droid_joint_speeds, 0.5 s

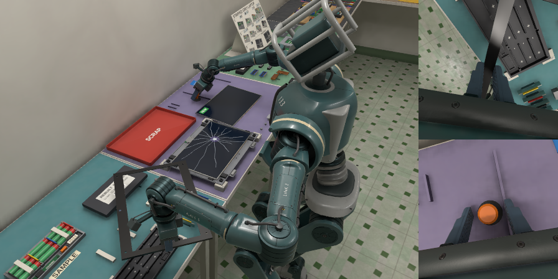R joints 85 49 -104 64 -100 46 -153, 653 -405 25, 49 -5 -87, -8 -100 1, 52. L joints 102 103 -101 111 88 -91 48, 304 511 101, 0 0 -100, 64 -77 0, 16. Torso joints 324. Base. Camera -59 1031 937, 33 -73 -60, -92 -40 -1

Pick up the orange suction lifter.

[0.00, 0.00, 0.00, -0.01, 0.00, 0.00, 0.00, 1.00, 0.00, 0.00, 0.00, 0.00, 0.00, 0.00, 0.00, 1.00, 0.000, 0.000, 0.000, 0.000]
